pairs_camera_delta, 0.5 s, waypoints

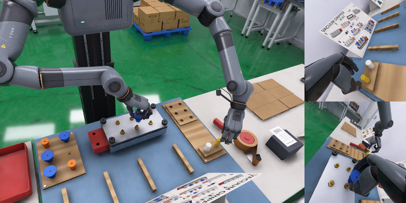R -60 59 905, -10 72 69, 99 -1 15, 28, tips 16 25 123, 26 69 124, 6 70 124, -14 43 56. L 320 152 927, -9 72 69, 22 -66 72, 30, tips 17 -24 124, 26 -70 125, 6 -70 124, -13 -40 67. Base. Camera 821, 9 -73 -68

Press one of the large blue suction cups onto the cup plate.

R: position x=+59 y=-10 z=+24 rotation rx=-0.1 ry=+0.2 rz=-0.3 grip=-14 thumb thumb_x=+6 thumb_y=+42 thumb_z=-19 index index_x=-2 index_y=-24 index_z=-9 middle middle_x=+0 middle_y=-24 middle_z=-10 ring ring_x=+0 ring_y=+0 ring_z=+0 | L: position x=+0 y=+0 z=+0 thumb thumb_x=+0 thumb_y=+0 thumb_z=-1 index index_x=+0 index_y=+0 index_z=+0 middle middle_x=+0 middle_y=+0 middle_z=+0 ring ring_x=+0 ring_y=+0 ring_z=+0 | base forward=+0 left=+0 turn_left=+0.0
